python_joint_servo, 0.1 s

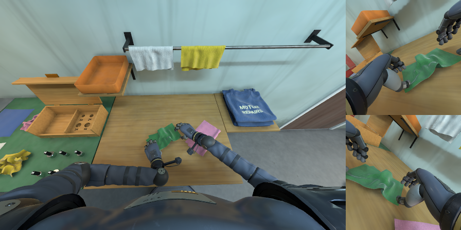R joints 4 32 -43 98 28 -16 6, 461 -59 866, 27 37 -89, 75 50 44, 39, tips 15 20 124, 21 74 125, 4 74 125, -13 74 122, -28 76 109. L joints 27 25 -99 105 -35 -102 120, 375 84 863, 45 5 -89, -81 -39 -43, 37, tips 15 -22 124, 21 -73 125, 4 -74 125, -12 -76 122, -28 -77 109. Torso joints 852. Base. Head -3 55. Camera 122 -4 1554, 58 -3 -81, -5 -100 0
right.servo_j([0.076, 0.553, -0.750, 1.707, 0.497, -0.281, 0.112])
right.gripper.move(0.039)
right.move_thumb(0.015, 0.020, 0.124)
right.move_index(0.021, 0.074, 0.125)
right.move_middle(0.004, 0.074, 0.125)
right.move_ring(-0.013, 0.074, 0.122)
right.move_little(-0.028, 0.076, 0.109)
left.servo_j([0.468, 0.434, -1.724, 1.826, -0.608, -1.785, 2.098])
left.gripper.move(0.037)
left.move_thumb(0.015, -0.022, 0.124)
left.move_index(0.021, -0.073, 0.125)
left.move_middle(0.004, -0.074, 0.125)
left.move_ring(-0.012, -0.076, 0.122)
left.move_little(-0.028, -0.077, 0.109)
torso.move(0.852)
base.move(0.000, 0.000, 0.000)
head.move(-0.049, 0.951)

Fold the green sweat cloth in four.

right.servo_j([0.113, 0.521, -0.813, 1.583, 0.516, -0.186, 0.089])
right.gripper.move(0.040)
right.move_ring(-0.013, 0.075, 0.122)
left.servo_j([0.434, 0.409, -1.721, 1.725, -0.625, -1.750, 2.152])
left.gripper.move(0.040)
left.move_thumb(0.015, -0.019, 0.124)
left.move_index(0.021, -0.075, 0.125)
left.move_middle(0.004, -0.073, 0.125)
left.move_ring(-0.012, -0.075, 0.122)
left.move_little(-0.027, -0.078, 0.109)
head.move(-0.048, 0.951)
